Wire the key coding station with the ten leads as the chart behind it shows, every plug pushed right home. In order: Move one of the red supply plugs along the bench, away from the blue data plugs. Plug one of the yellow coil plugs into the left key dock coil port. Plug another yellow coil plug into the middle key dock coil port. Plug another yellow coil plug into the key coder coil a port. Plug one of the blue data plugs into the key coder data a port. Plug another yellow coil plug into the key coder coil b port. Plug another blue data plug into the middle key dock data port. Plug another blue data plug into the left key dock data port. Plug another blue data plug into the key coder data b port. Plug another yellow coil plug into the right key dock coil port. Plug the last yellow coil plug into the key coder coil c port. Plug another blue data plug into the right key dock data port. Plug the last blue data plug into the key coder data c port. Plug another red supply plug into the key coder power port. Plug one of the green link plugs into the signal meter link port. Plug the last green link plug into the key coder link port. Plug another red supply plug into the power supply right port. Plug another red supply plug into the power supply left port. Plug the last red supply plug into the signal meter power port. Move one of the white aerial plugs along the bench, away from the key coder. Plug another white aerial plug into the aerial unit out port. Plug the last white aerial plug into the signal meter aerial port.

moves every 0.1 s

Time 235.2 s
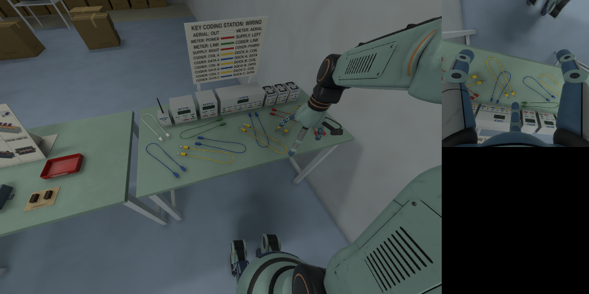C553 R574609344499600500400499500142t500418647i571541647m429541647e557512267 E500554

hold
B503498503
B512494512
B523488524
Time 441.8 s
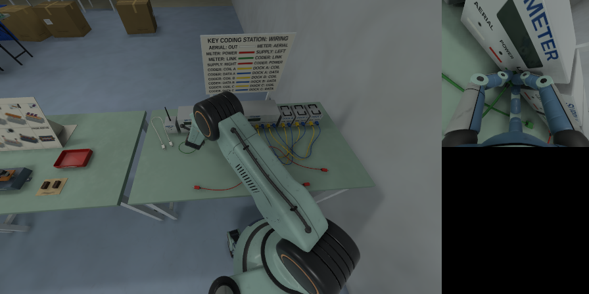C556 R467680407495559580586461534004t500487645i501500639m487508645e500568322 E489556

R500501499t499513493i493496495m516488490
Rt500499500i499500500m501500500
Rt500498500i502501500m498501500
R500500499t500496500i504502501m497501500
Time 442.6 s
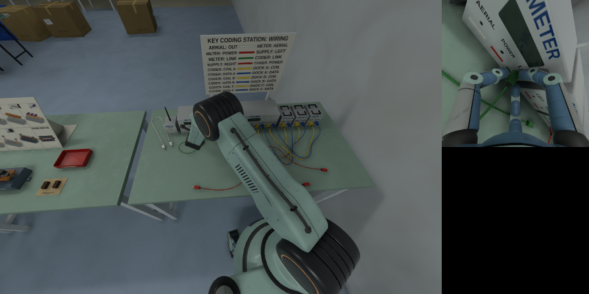C556 R467680406495559580586461534025t500477646i514508644m480512646e499568322 E489556

R500499499i506504503
R500498498i507504502
R501495495i507504502
R503490490i506504502
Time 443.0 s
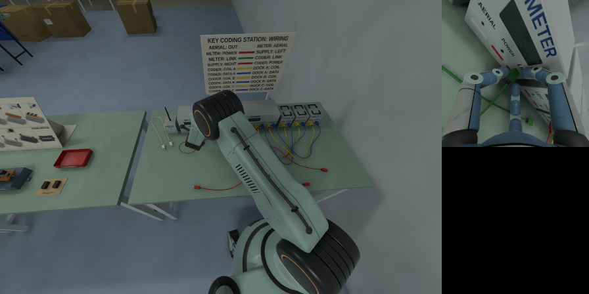C556 R467678404495559580586461534030t500477647i520512647m480512647e499567321 E489556

R511489489498502500500i502501501
R524494490496504499500i499499500
R533503493494505499500
R535513496494506499500
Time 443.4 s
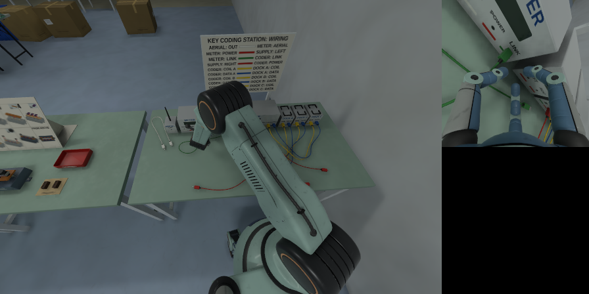C556 R478677400500564577587463531030t500477647i521512647m480512647e503560321 E489556

R527518498495505499500
R514519499
R505517500
R501517500
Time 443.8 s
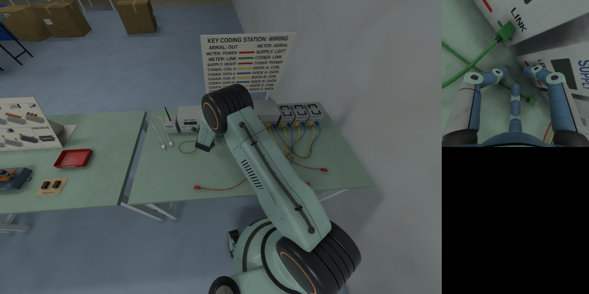C556 R484685400503567574588463530030t500477647i520512647m480512647e505564324 E489556

R500513496
R501507490
R502502483t500499500
R502502477m498499500
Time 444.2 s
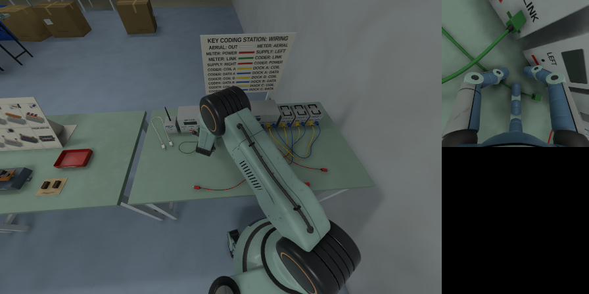C556 R485688395503566575588463530028t500479646i520512647m482512647e504566324 E489556

R502502474m497499500
R502501473t500497501
R503497480m496499501
R505490492t500496502m496499501
